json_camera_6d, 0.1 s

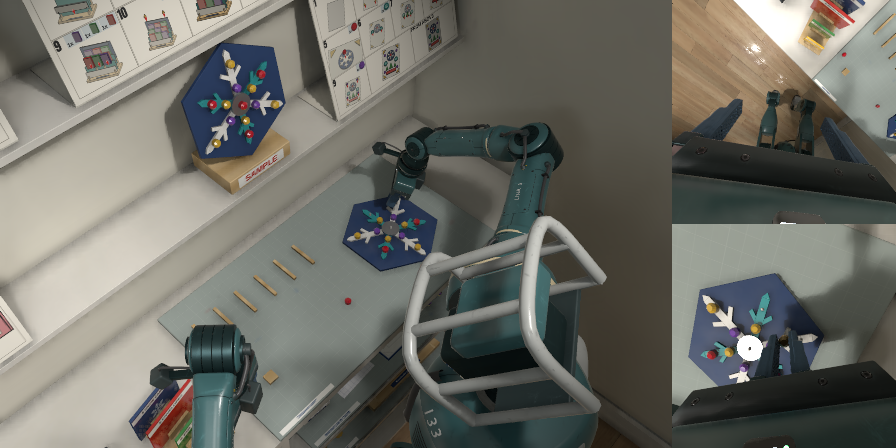R 140 -62 1719, -26 57 78, 20 -76 62, 14. L -147 288 1015, 1 63 77, 27 -75 61, 110. Base. Camera 1354, -1 -64 -77
{"right": {"position": [0.140, -0.062, 1.719], "rotation": [-0.945, -0.316, -0.084, 0.198, -0.759, 0.620], "gripper": 0.014}, "left": {"position": [-0.147, 0.288, 1.015], "rotation": [-0.964, -0.201, 0.174, 0.266, -0.746, 0.610], "gripper": 0.110}, "base": [0.000, 0.000, 0.000]}

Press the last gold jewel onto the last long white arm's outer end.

{"right": {"position": [0.155, -0.073, 1.733], "rotation": [-0.942, -0.330, -0.060, 0.225, -0.754, 0.618], "gripper": 0.000}, "left": {"position": [-0.147, 0.288, 1.015], "rotation": [-0.964, -0.201, 0.174, 0.266, -0.746, 0.611], "gripper": 0.110}, "base": [0.000, 0.000, 0.000]}
